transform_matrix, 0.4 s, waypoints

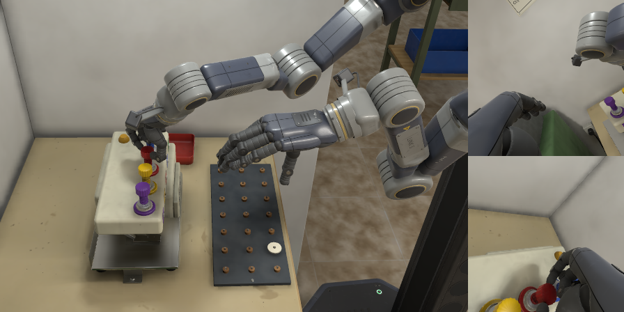R 644 -50 987, 0 0 -100, 62 -79 0, 15, tips 17 25 107, 18 67 108, 7 44 67, -9 40 60, -22 40 54. L 467 192 1137, 47 0 -88, -88 -1 -47, 96, tips 15 12 123, 21 -106 124, 4 -106 125, -13 -107 122, -28 -104 102. Base. Camera 610 819 1661, -13 -78 -62, -99 14 4
right matrix: 0.788 0.616 -0.003 0.644 0.616 -0.788 -0.002 -0.050 -0.003 0.000 -1.000 0.987; gripper: 0.015; thumb: 0.017 0.025 0.107; index: 0.018 0.067 0.108; middle: 0.007 0.044 0.067; ring: -0.009 0.040 0.060; little: -0.022 0.040 0.054
left matrix: 0.007 -0.883 0.470 0.467 -1.000 -0.007 0.002 0.192 0.001 -0.470 -0.883 1.137; gripper: 0.096; thumb: 0.015 0.012 0.123; index: 0.021 -0.106 0.124; middle: 0.004 -0.106 0.125; ring: -0.013 -0.107 0.122; little: -0.028 -0.104 0.102
base: 0.000 0.000 0.000

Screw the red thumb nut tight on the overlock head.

right matrix: 0.072 0.997 -0.003 0.644 0.997 -0.072 0.001 -0.051 0.001 -0.004 -1.000 0.988; gripper: 0.018; thumb: 0.017 0.023 0.107; index: 0.017 0.070 0.108; middle: 0.007 0.044 0.072; ring: -0.009 0.039 0.063; little: -0.022 0.040 0.056
left matrix: 0.001 -0.886 0.464 0.467 -1.000 -0.002 -0.001 0.192 0.002 -0.464 -0.886 1.137
base: -0.001 0.000 0.000
